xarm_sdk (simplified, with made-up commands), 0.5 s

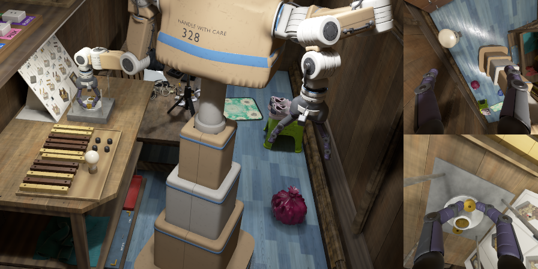R -17 -597 66, 0 0 -100, 67 -74 0, 19, tips 0 -20 145, 0 16 145. L 400 393 467, 0 0 -100, 0 -100 0, 126, tips 0 75 146, 0 -74 147. Base. Camera 1339 476 1113, -77 -29 -57, -40 91 7
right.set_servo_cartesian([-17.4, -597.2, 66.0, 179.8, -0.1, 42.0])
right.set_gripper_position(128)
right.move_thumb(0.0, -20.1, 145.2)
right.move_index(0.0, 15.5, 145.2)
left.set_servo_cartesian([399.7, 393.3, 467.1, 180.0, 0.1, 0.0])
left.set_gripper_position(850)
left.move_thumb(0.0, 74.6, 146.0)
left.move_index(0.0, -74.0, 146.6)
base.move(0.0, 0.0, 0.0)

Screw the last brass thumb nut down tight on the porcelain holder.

right.set_servo_cartesian([-16.6, -597.8, 65.6, 180.0, -0.1, -12.2])
right.set_gripper_position(4)
right.move_thumb(0.0, -13.7, 143.4)
right.move_index(0.0, 6.0, 142.4)
left.set_servo_cartesian([400.8, 393.1, 466.9, 180.0, 0.2, 0.0])
base.move(-0.1, 0.0, 0.0)
